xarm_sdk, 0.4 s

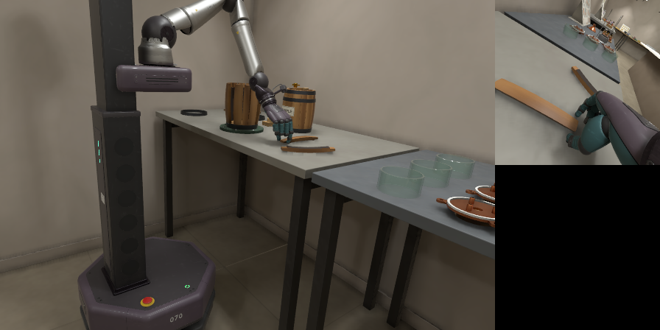R 449 -250 819, 17 0 -99, -1 -100 0, 22, tips 15 21 124, 15 73 126, 7 43 74, -10 40 66, -22 39 59. Base. Camera -386 -1122 1073, 58 76 -29, 80 -59 6
arm.set_servo_cartesian([449.1, -249.9, 818.6, -179.9, -9.9, -0.7])
arm.set_gripper_position(195)
arm.move_thumb(15.1, 20.9, 124.4)
arm.move_index(15.4, 72.6, 125.7)
arm.move_middle(6.6, 43.3, 74.0)
arm.move_ring(-9.7, 40.2, 65.6)
arm.move_little(-21.5, 39.1, 59.4)
base.move(0.0, 0.0, 0.0)

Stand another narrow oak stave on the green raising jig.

arm.set_servo_cartesian([448.3, -250.0, 816.8, -179.9, -10.0, -0.7])
arm.set_gripper_position(134)
arm.move_thumb(15.1, 25.7, 124.4)
arm.move_index(15.4, 66.6, 125.7)
arm.move_middle(6.5, 43.3, 74.1)
arm.move_ring(-9.7, 41.0, 66.1)
base.move(0.1, 0.0, 0.0)
